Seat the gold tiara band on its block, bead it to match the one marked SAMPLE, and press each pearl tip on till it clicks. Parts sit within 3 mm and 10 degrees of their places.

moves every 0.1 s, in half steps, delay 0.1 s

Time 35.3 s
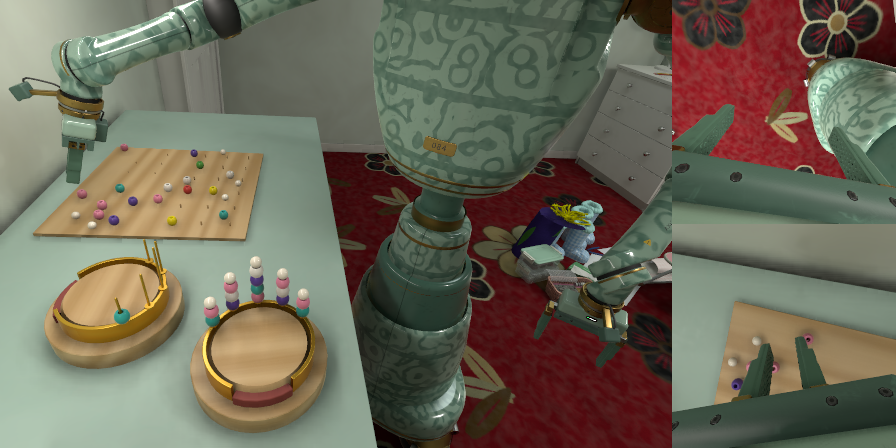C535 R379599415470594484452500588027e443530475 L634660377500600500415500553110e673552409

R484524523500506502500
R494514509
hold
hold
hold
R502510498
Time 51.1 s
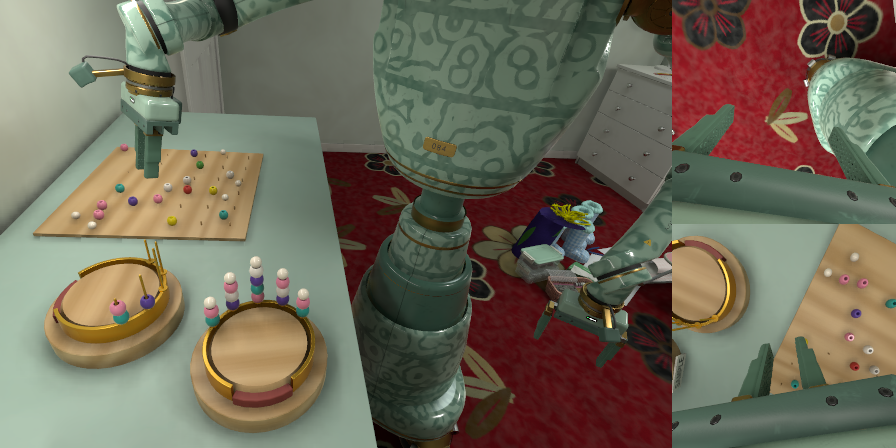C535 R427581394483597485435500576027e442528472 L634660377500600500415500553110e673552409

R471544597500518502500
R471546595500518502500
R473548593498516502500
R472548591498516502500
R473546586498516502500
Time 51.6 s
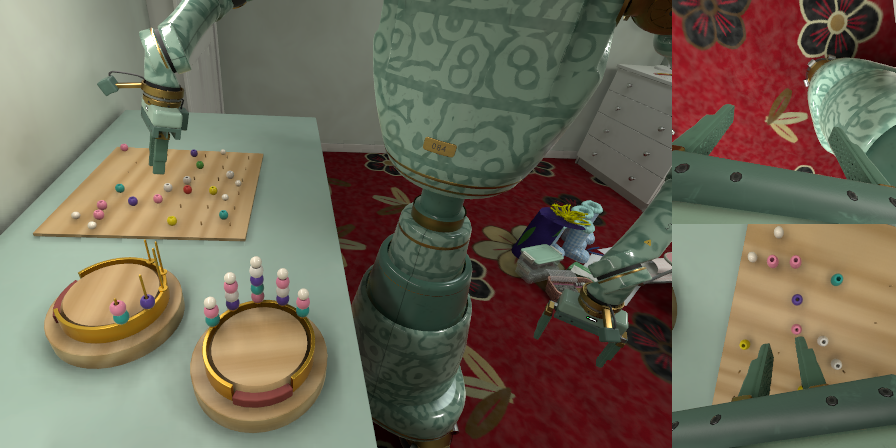C535 R419594420479597487448500585027e444517493 L634660377500600500415500553110e673552409

R480542567500512502500
R489534539500506502500
R497522515
R499508506500502500500
R500502502
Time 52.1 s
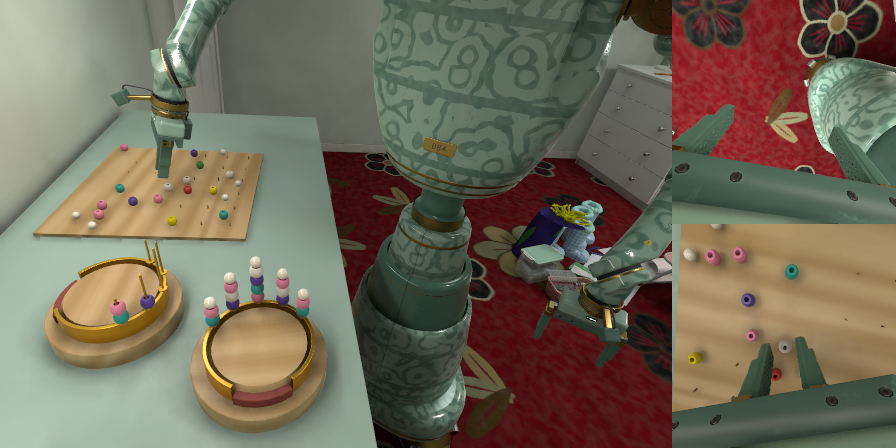C535 R415603432477597488455500589027e445511498 L634660377500600500415500553110e673552409

hold
hold
hold
R502510498
R504522497
R504534499
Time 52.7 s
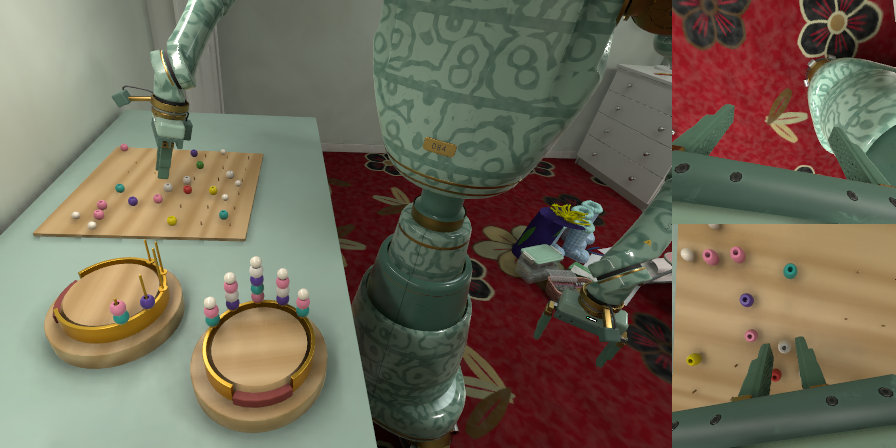C535 R415604432477597488455500589027e445512498 L634660377500600500415500553110e673552409

R504538499
R504530499
R500518500
R500508500
hold
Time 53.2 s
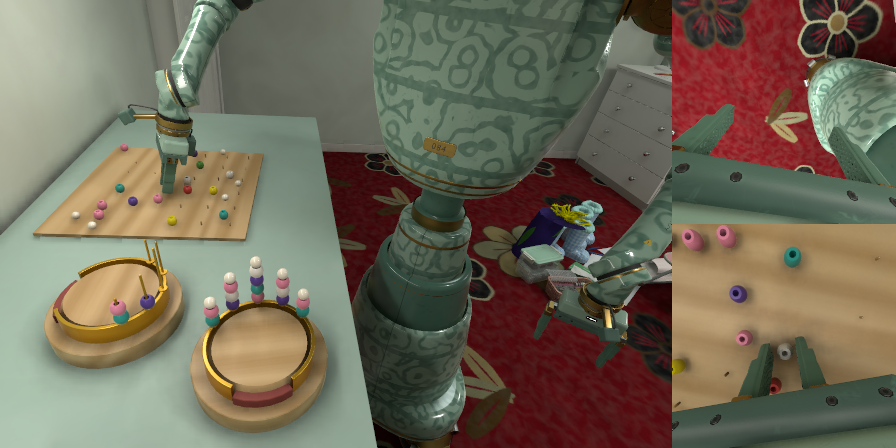C535 R415612432477597488455500589027e446519496 L634660377500600500415500553110e673552409

hold
R500498500500500500473
hold
R500500500
hold
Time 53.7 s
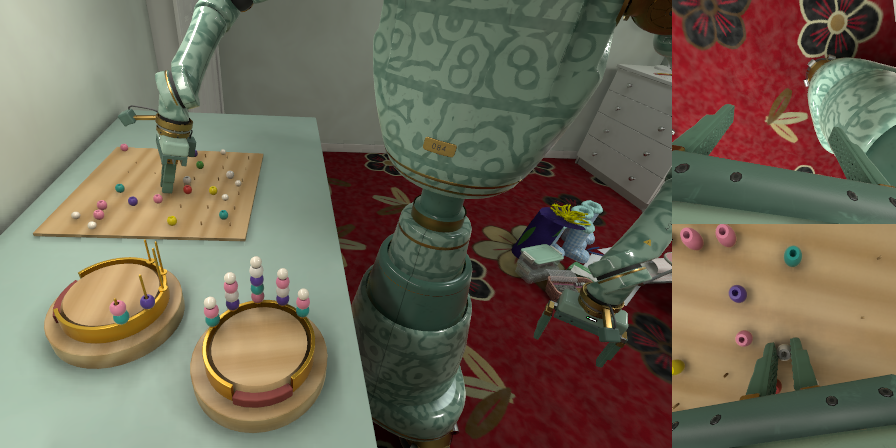C535 R416612432477597488455500589016e446519496 L634660377500600500415500553110e673552409

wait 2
R500484500
R501468494500498500500
R509456472500494500500
R517448448500490500500
R521444429500486500500
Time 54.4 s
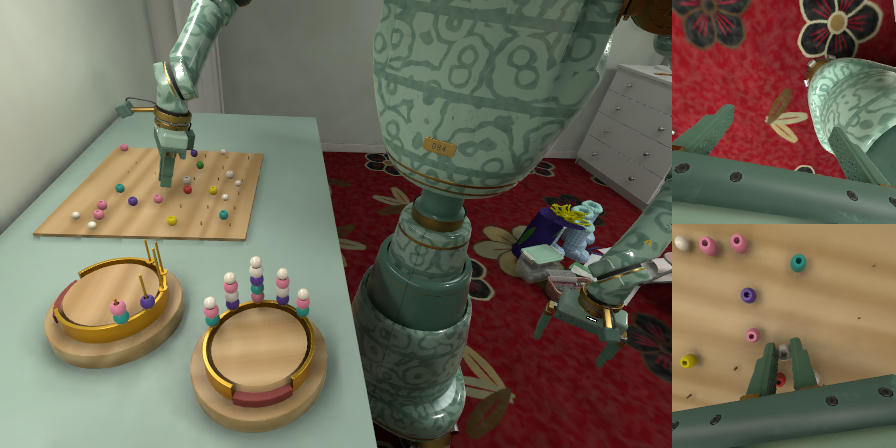C535 R416606429477596488453500588016e445516496 L634660377500600500415500553110e673552409

R525442416500482498500
R526442412502480498500
R526440410500480500500
R526444410500482500500
R527446407500482500500
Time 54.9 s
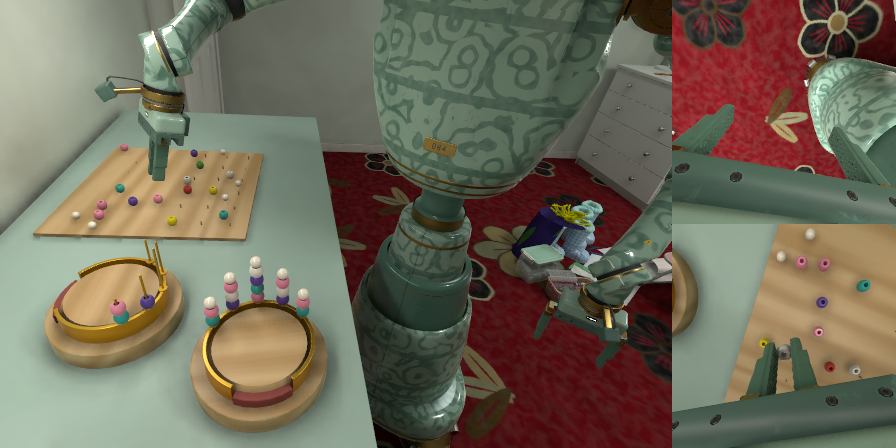C535 R423590407480597484439500579016e443523486 L634660377500600500415500553110e673552409

R529452405500480500500
R529458403500480500500
R530466401500480500500
R530476399498478500500
R531488396498478500500
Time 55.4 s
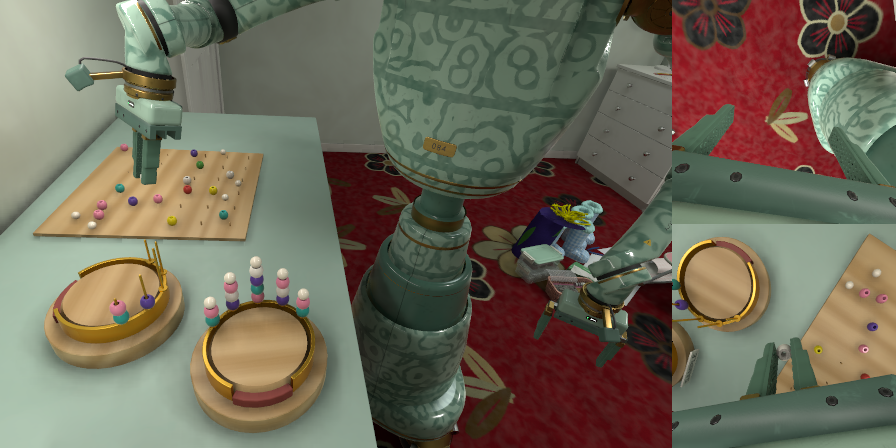C535 R431578381483597481425500566016e443531463 L634660377500600500415500553110e673552409

R531498396498478500500
R531506394498478500500
R531512396498478500500
R531518403498480500500
R527522416498482502500
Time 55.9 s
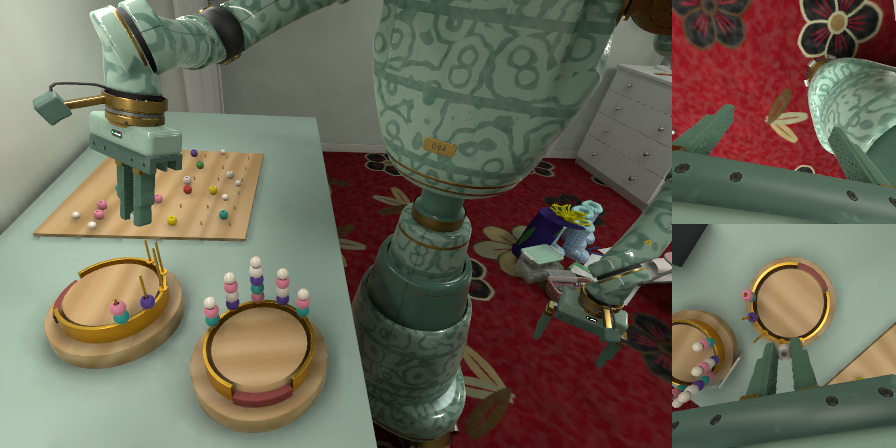C535 R440577352488597478413500549016e451534436 L634660377500600500415500553110e673552409

R518524444498488502500
R509522470498494500500
R500514490498498500500
hold
hold
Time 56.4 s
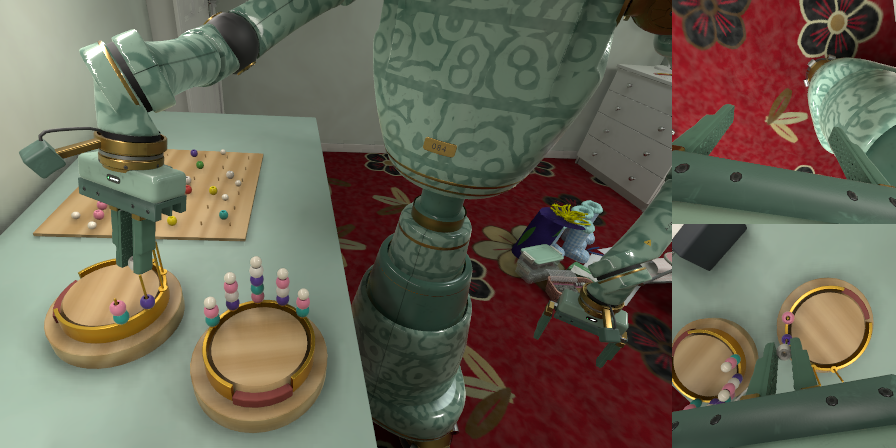C535 R445583338490597477408500540016e459534422 L634660377500600500415500553110e673552409

hold
R500508502
R500516502
R502522500
R500524500
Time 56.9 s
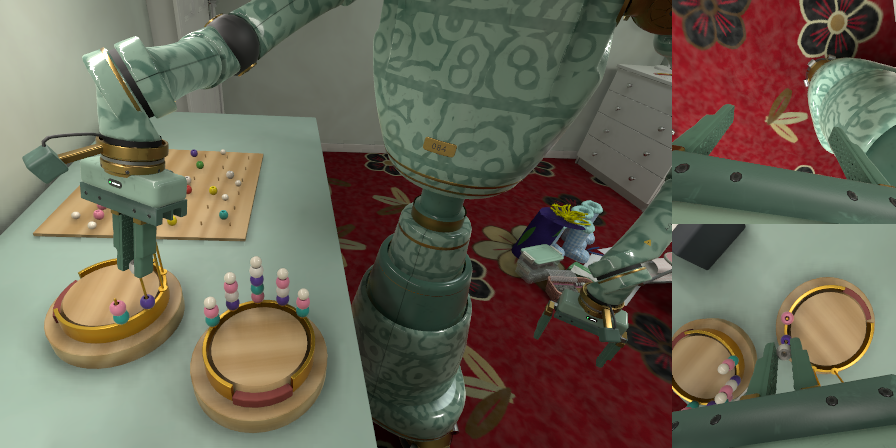C535 R445585338490597476408500540016e459535423 L634660377500600500415500553110e673552409

R500534500
R500544500
R500538502
R500522502
R500508500
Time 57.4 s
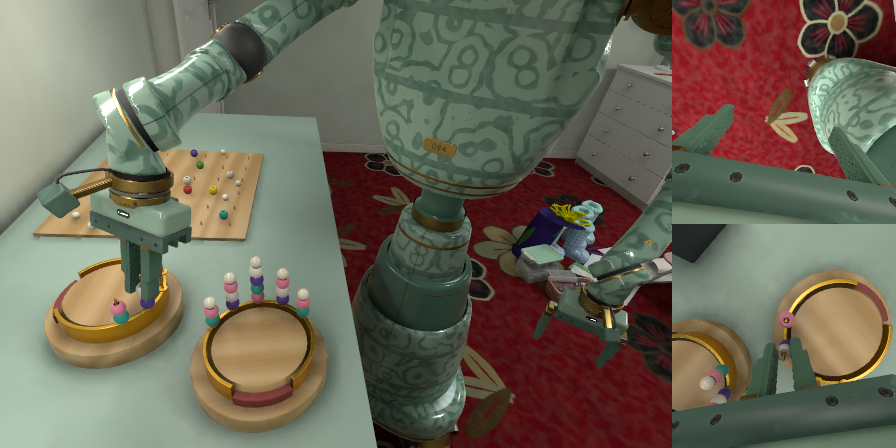C535 R445594338490597477408500540016e462538422 L634660377500600500415500553110e673552409

hold
hold
R500500500500500500510
R500500500500500500508
hold
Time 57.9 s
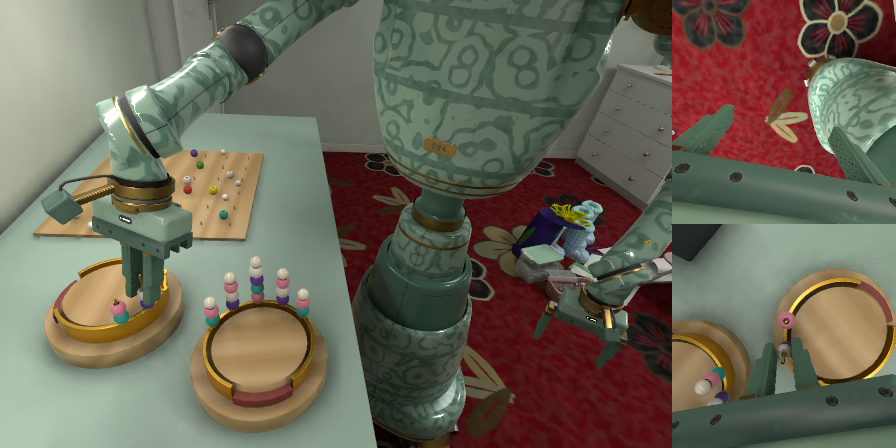C535 R445596338490597476408500540026e462538422 L634660377500600500415500553110e673552409

hold
R500496502
R500484502
R498470502
R497448507
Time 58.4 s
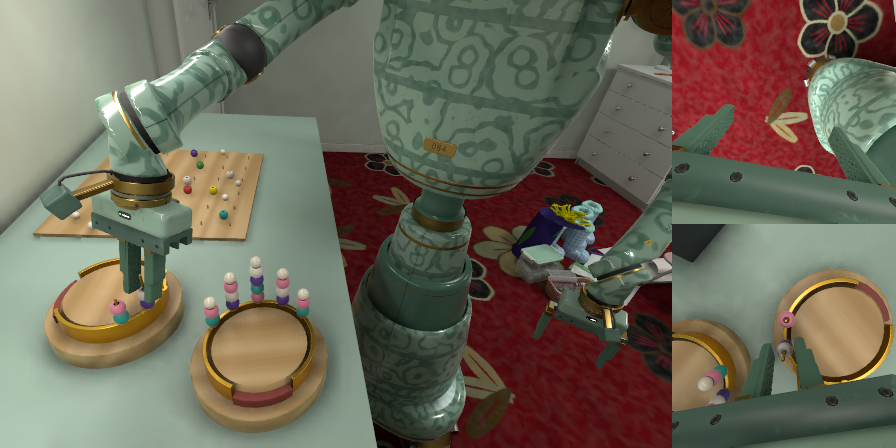C535 R445593338490597476408500540024e462538422 L634660377500600500415500553110e673552409

R493432520500504500503
R483434548500510500500
R475444574500516500500
R468460591502520500500
R467474596502520498500
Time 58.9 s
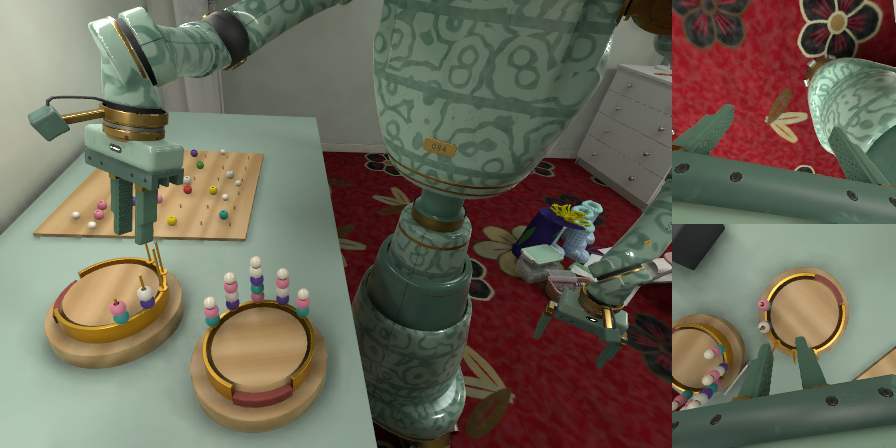C535 R440577350487596476412500548027e453535432 L634660377500600500415500553110e673552409

R465488598502520498500
R465498598502522500500
R466510600502522500500
R468522600502520498500
R467532598500520498500
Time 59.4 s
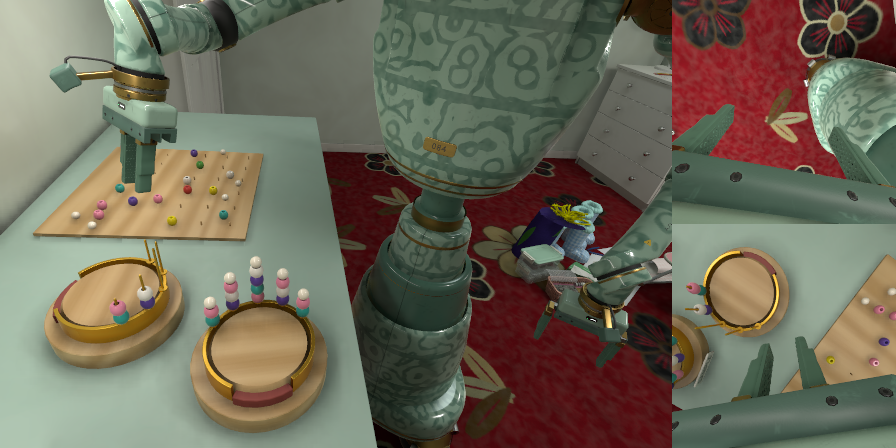C535 R431577377483596480423500564027e444532457 L634660377500600500415500553110e673552409

R469540593500520500500
R468544589502520500500
R470550587502518500500
R471552585500518500500
R471552587500518500500
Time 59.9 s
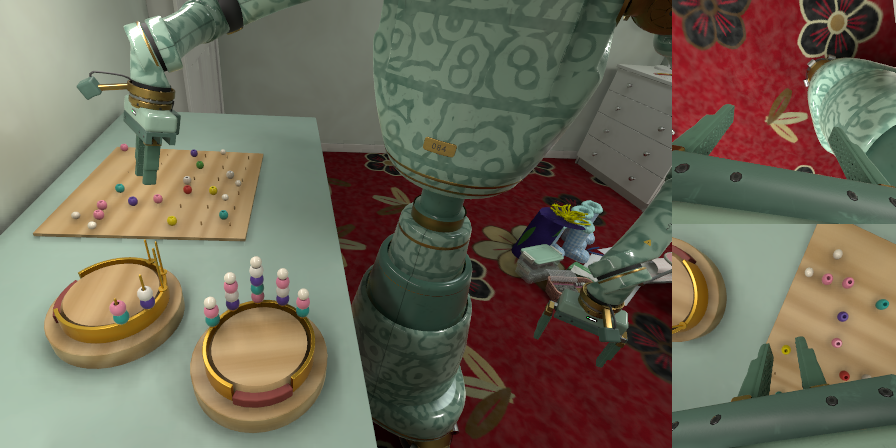C535 R422589401480597483437500577027e444528480 L634660377500600500415500553110e673552409

R473550582500516500500
R477546572500514502500
R485538548500510500500
R492530522500506500500
R497516507
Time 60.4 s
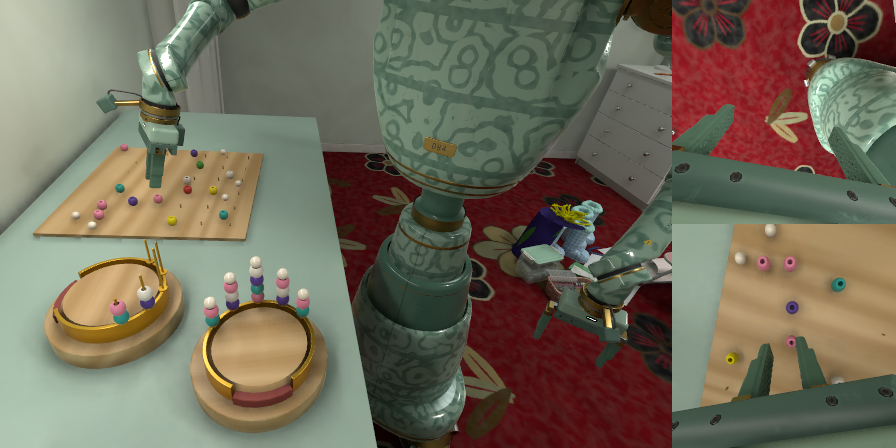C535 R415602419478597486447500585027e445522492 L634660377500600500415500553110e673552409

R500504502
hold
hold
R498510502
R496524503
R498534502
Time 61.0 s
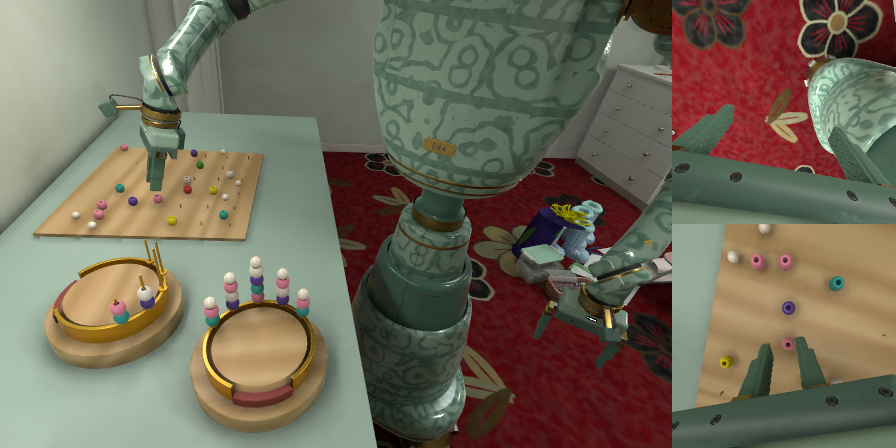C535 R415604420478596486448500585027e445523492 L634660377500600500415500553110e673552409

R498538502
R498530502
R500518500500500500500
R500508502
hold
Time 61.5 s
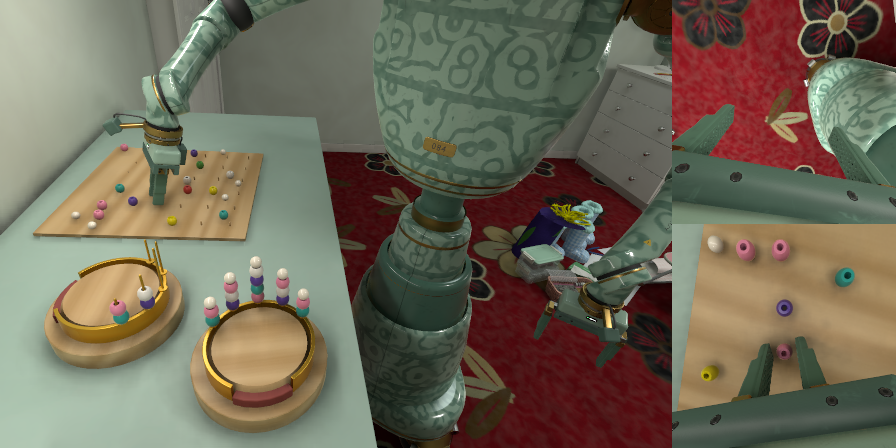C535 R415612420478597486448500585027e447528490 L634660377500600500415500553110e673552409

R500498500
R500498498500500500473
hold
hold
hold
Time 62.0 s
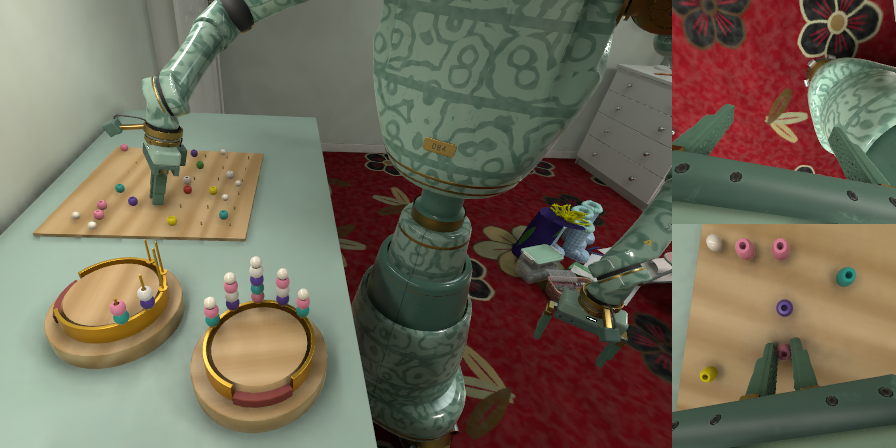C535 R415612420478597486448500585017e447528490 L634660377500600500415500553110e673552409

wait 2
R500486500
R502472498
R507460480500496500500
R515452459500492500500
R522446441502488500500
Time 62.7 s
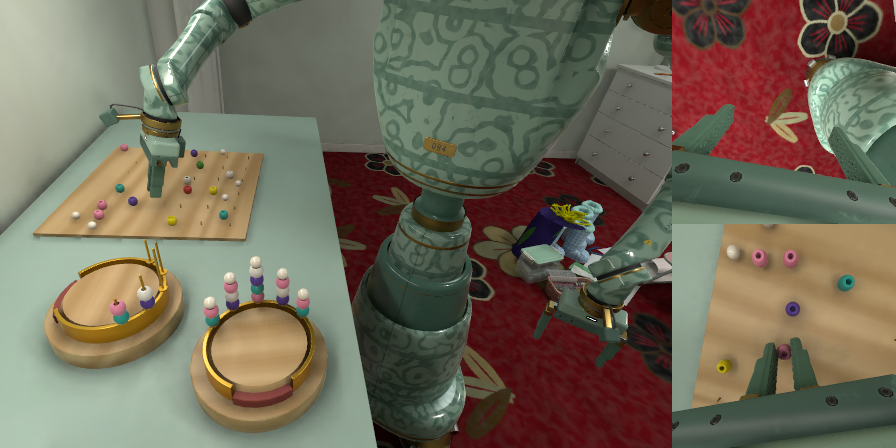C535 R416606417478596486446500584017e446526490 L634660377500600500415500553110e673552409

R525442428500484500500
R526440424500484498500
R528440423500484498500
R528442421500482500500
R528444420500482500500
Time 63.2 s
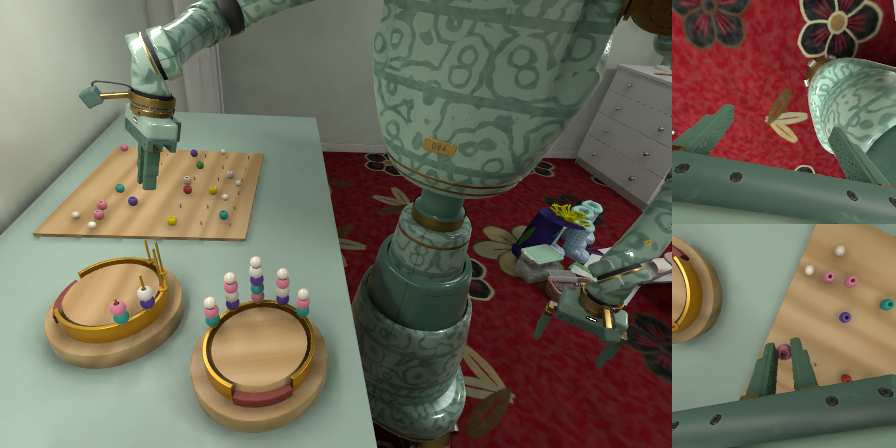C535 R423589397481597483434500575017e444529480 L634660377500600500415500553110e673552409

R529446417500484500500
R531454415500484500500
R530466413500482500500
R532478409500480500500
R535492406498480500500
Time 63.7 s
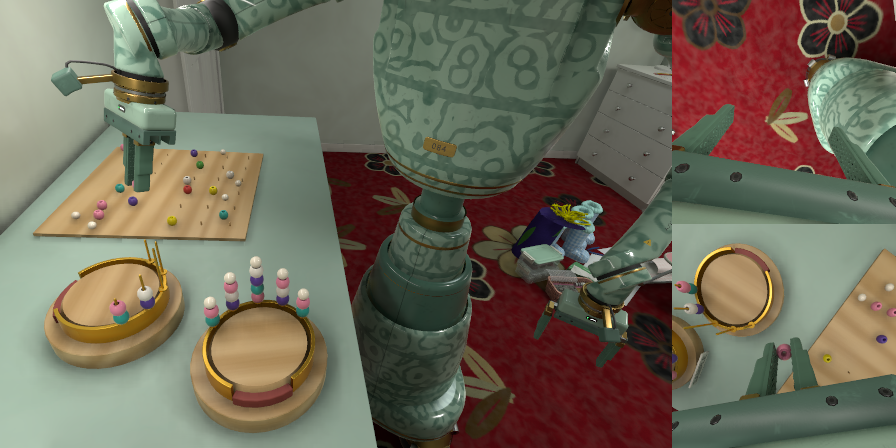C535 R431577374484597480422500562017e444532459 L634660377500600500415500553110e673552409

R535504406498480500500
R533512406498480500500
R534514408498480500500
R531516415498482502500
R527516426498484502500
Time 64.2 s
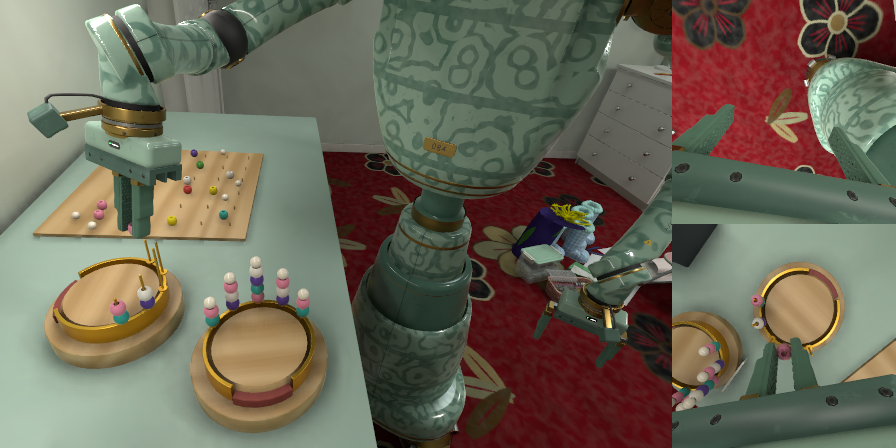C535 R441579348489597478411500546017e452535434 L634660377500600500415500553110e673552409

R517518450498490500500
R509518474498494500500
R502512491
hold
hold
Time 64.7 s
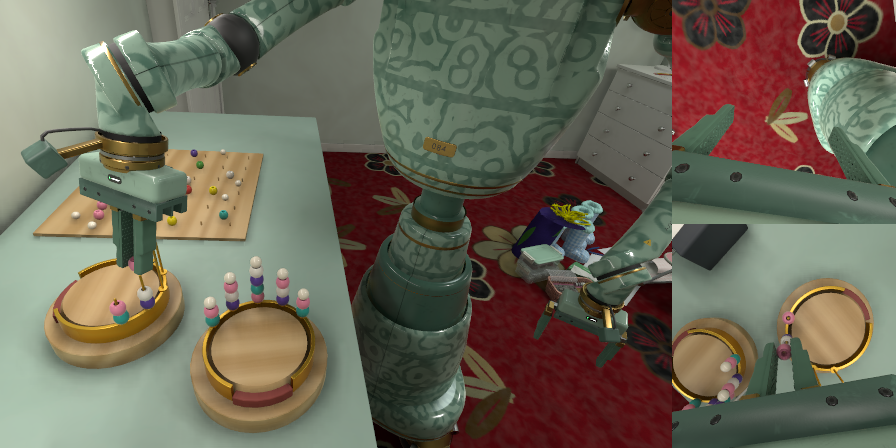C535 R445583338490597476408500539017e459534423 L634660377500600500415500553110e673552409

hold
R500506500
R500514500
R500516500
R500516500
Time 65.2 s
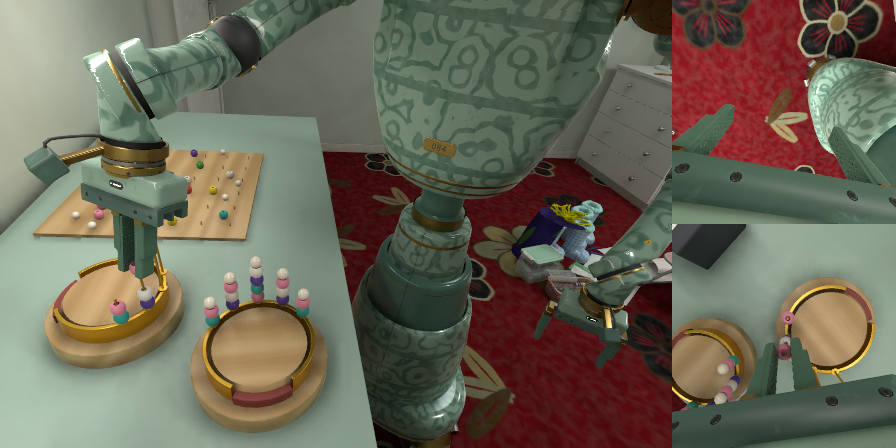C535 R445585338490597476408500539017e459535423 L634660377500600500415500553110e673552409

R498522502
R500528502
R500524500
R500516500
hold
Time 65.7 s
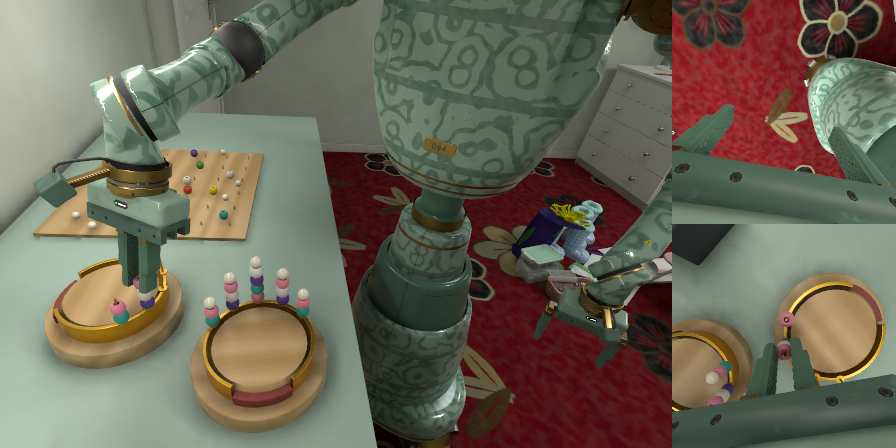C535 R445591338490597476408500539017e461537423 L634660377500600500415500553110e673552409

hold
hold
R500500500500500500510
R500500500500500500508
hold
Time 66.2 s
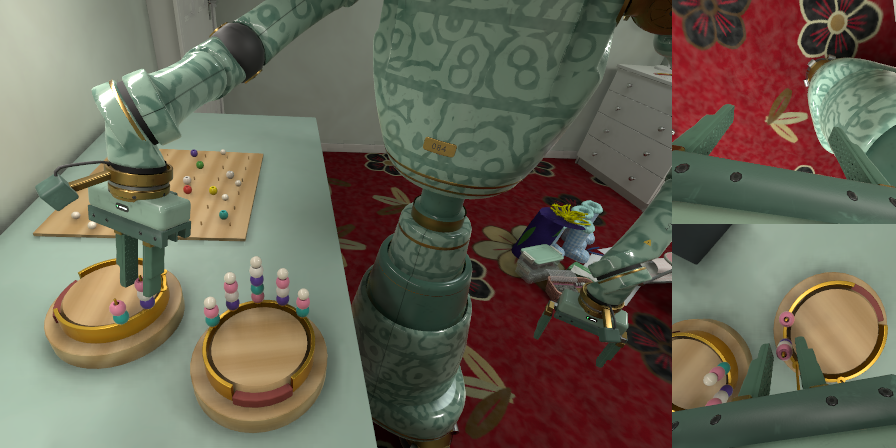C535 R445592338490597476408500539027e461537423 L634660377500600500415500553110e673552409

hold
R500496500
R500484500
R499472504
R490456520500504500500
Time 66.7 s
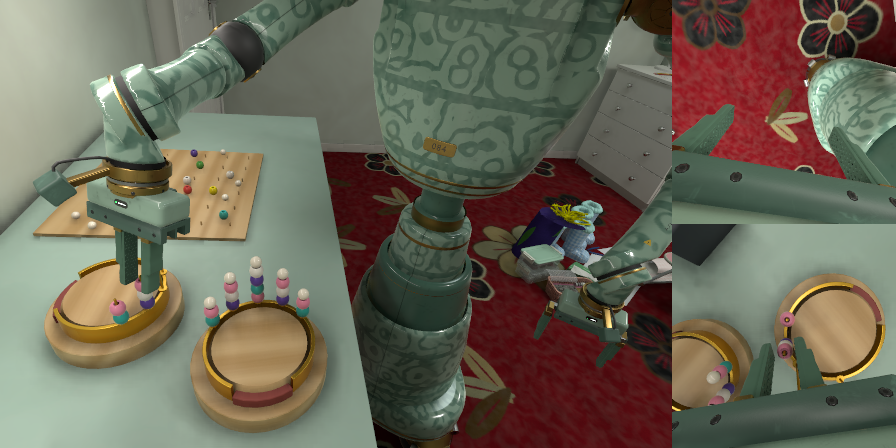C535 R445589338490597476408500539025e461537423 L634660377500600500415500553110e673552409

R479444541500510500503
R467446563500514500500
R459456577502516500500
R455468586502520500500
R454482590502520498500
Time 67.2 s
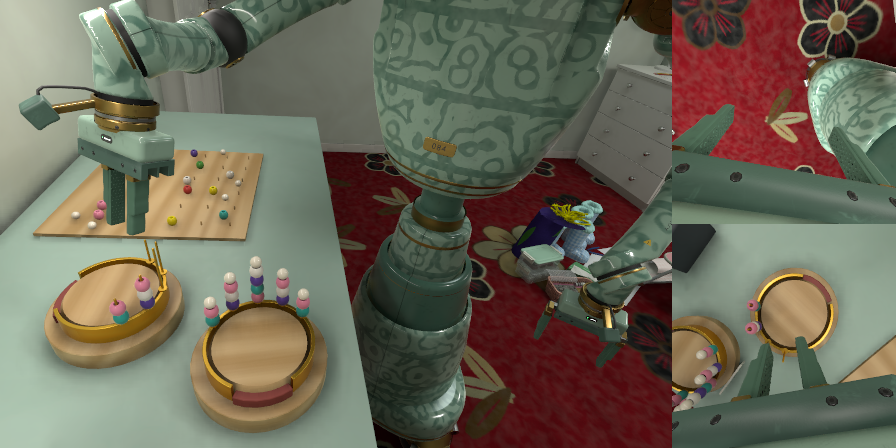C535 R437576352487596477413500550028e452534435 L634660377500600500415500553110e673552409

R452494592502520498500
R452506592502520500500
R452516592500520500500
R456524590500520500500
R455532588502520500500
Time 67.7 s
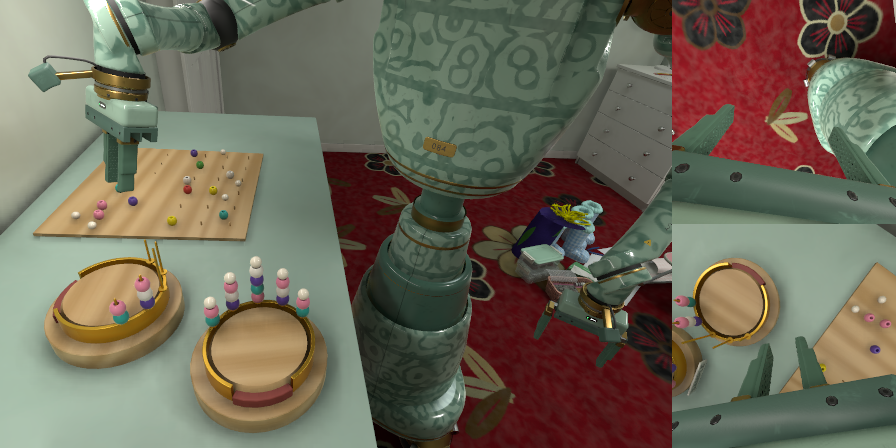C535 R423577378483596480424500565028e444532458 L634660377500600500415500553110e673552409

R457540583502518500500
R459544583500518500500
R460548581500518500500
R460550579500518500500
R459550577500516500500
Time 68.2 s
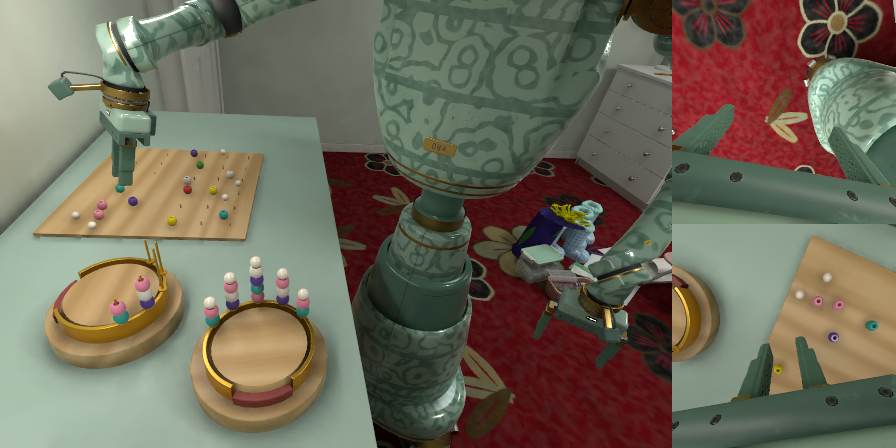C535 R412590400480597484437500578028e444529477 L634660377500600500415500553110e673552409

R463548574500516500500
R467544565500514502500
R479536543500510502500
R492528520
R497514507
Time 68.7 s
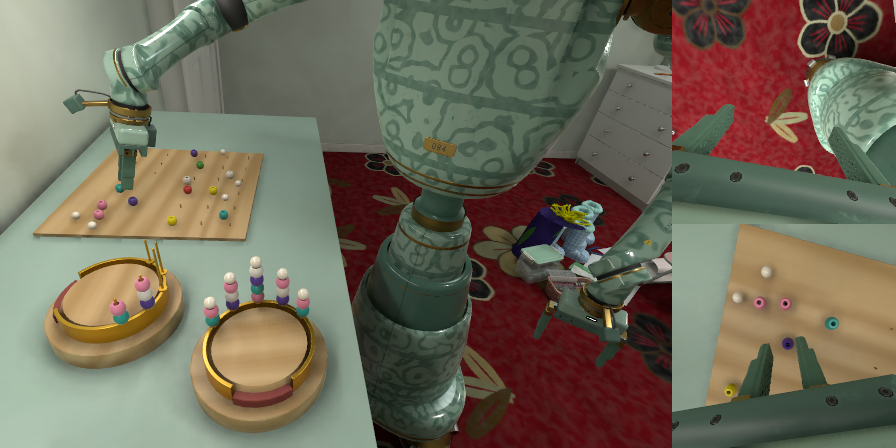C535 R403602416478597486447500585028e445527486 L634660377500600500415500553110e673552409

R500504502
hold
hold
R502510500
R502522498
R502534498
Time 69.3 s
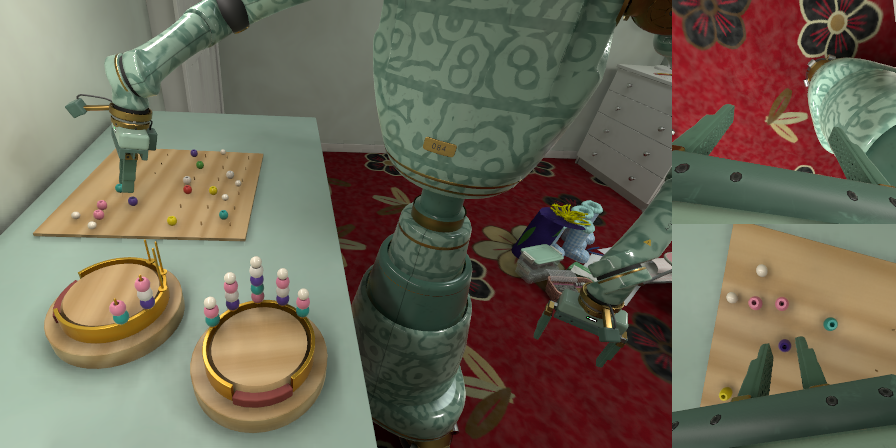C535 R403604417478597486447500585028e445529486 L634660377500600500415500553110e673552409

R502538500
R502530500
R500518500500500500500
R500508500
hold
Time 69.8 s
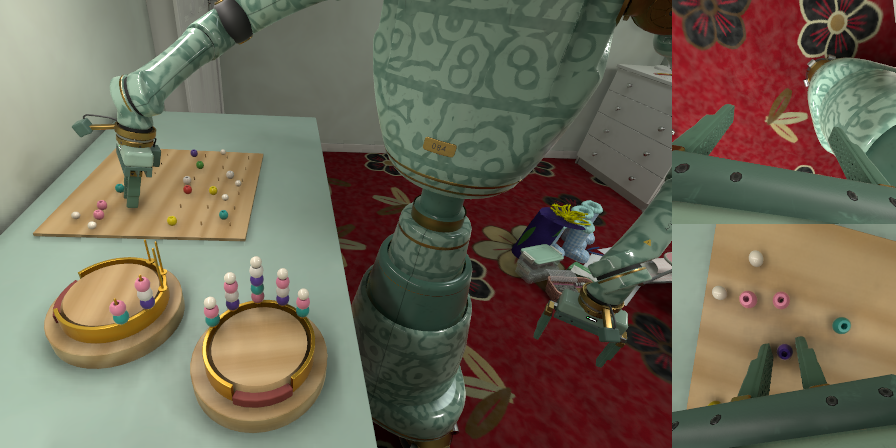C535 R403612416478597486447500585028e447533484 L634660377500600500415500553110e673552409

hold
R500498500500500500472
hold
hold
hold
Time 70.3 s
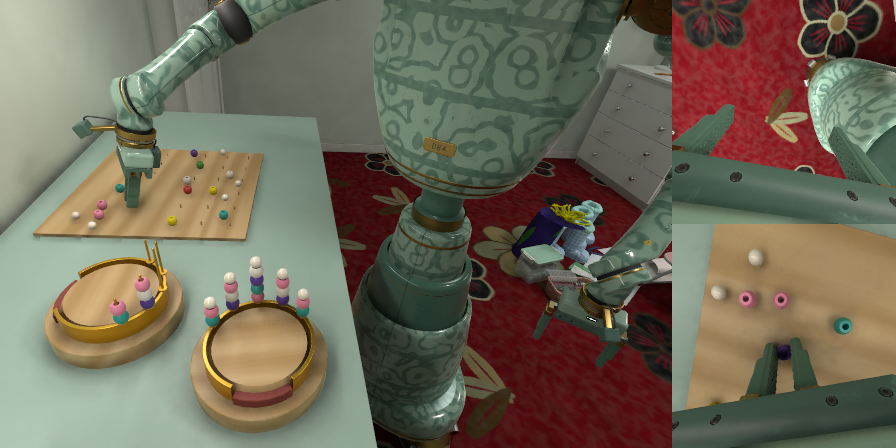C535 R403612416478597486447500585017e447534483 L634660377500600500415500553110e673552409

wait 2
R502484500
R503468495
R514454477500494500500
R526446456500490500500
R538440440500486500500
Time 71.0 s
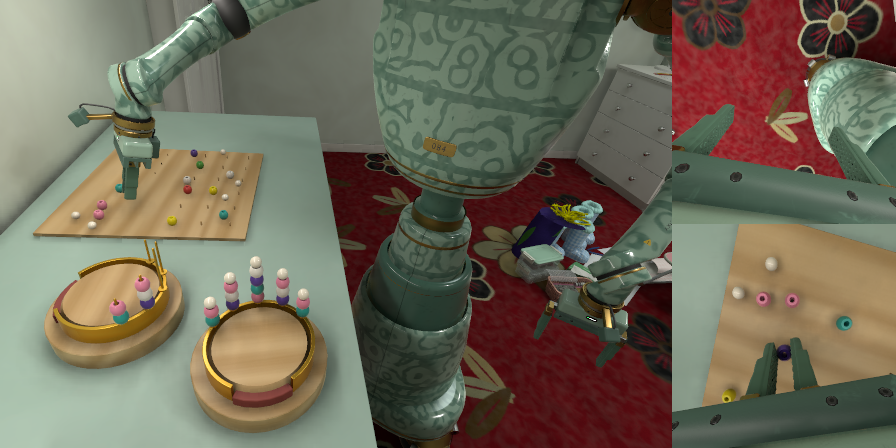C535 R405605413478596486445500583017e446531484 L634660377500600500415500553110e673552409

R544436429500482498500
R545434426502482498500
R547434426500482500500
R547436426500482500500
R549442424500482500500
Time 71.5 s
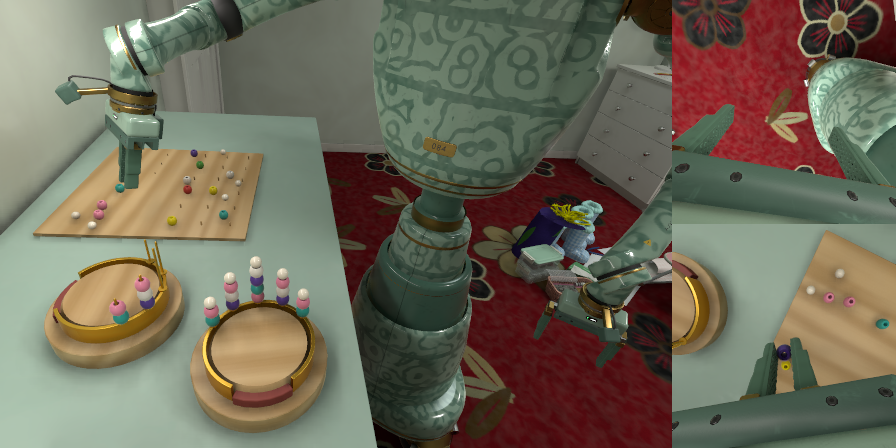C535 R418587393481597482432500573017e444531476 L634660377500600500415500553110e673552409

R552466417500480500500
R556490410500478498500
R558502408500478500500
R558502408500478500500
R555502414498480500500
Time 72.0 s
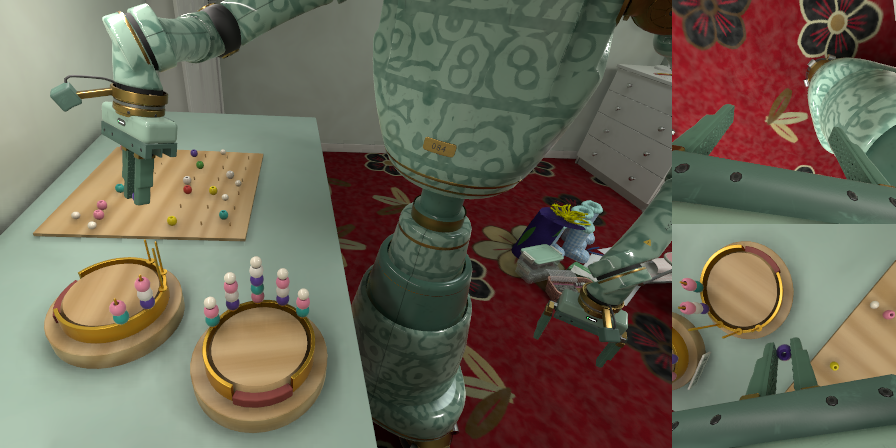C535 R433581370485597480419500558017e446535455 L634660377500600500415500553110e673552409

R549502426498482500500
R535508449498486500500
R519512470500492500500
R508508488
hold
